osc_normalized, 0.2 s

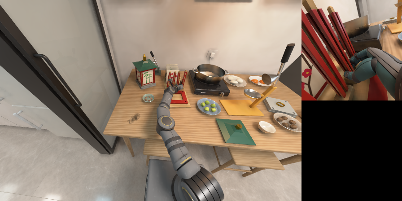R 785 -5 46, 89 8 -46, 9 -100 0, 11, tips 13 27 104, 21 50 105, 8 51 104. Base. Head 6 46. Camera 21 167 613, 69 7 -72, 10 -100 0

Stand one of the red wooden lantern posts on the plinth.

[-0.028, -0.003, 0.001, 0.000, 0.000, 0.000, 0.99, 0.000, 0.000, 0.000, -0.003, -0.009, 0.003, 0.000, 0.000, 0.000, 0.000, 0.000, 0.000, 0.000, 0.000]
